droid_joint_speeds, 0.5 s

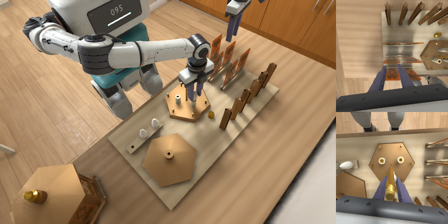R joints 101 -9 -111 70 -72 73 -97, 445 98 120, 0 0 -100, 15 99 0, 31. L joints 109 82 -100 114 96 -98 -138, 373 405 211, 0 0 -100, 18 -98 0, 40. Torso joints 367. Base. Camera 763 -265 781, -43 29 -85, 66 75 -8

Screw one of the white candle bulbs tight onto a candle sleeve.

[0.06, 0.00, -0.08, 0.04, 0.08, -0.06, 1.18, 0.79, 0.00, 0.00, 0.00, 0.00, 0.00, 0.00, 0.00, 0.69, 0.000, 0.000, 0.000, 0.000]
